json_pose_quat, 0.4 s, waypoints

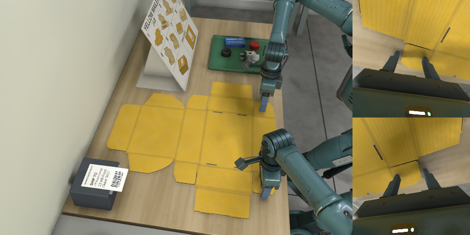R 356 -104 21, 0 8 -100, -7 -99 -8, 60. L 354 246 19, -1 -8 -100, 8 -99 8, 60. Base. Camera 504 871 909, 12 -69 -72, -99 -17 0
{"right": {"position": [0.356, -0.104, 0.021], "rotation": [0.038, -0.999, 0.035, 0.001], "gripper": 0.060}, "left": {"position": [0.354, 0.246, 0.019], "rotation": [0.040, 0.998, 0.041, -0.007], "gripper": 0.060}, "base": [0.000, 0.000, 0.000]}

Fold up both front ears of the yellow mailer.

{"right": {"position": [0.356, -0.104, 0.009]}, "left": {"position": [0.354, 0.246, 0.007], "rotation": [0.040, 0.998, 0.041, -0.006]}}
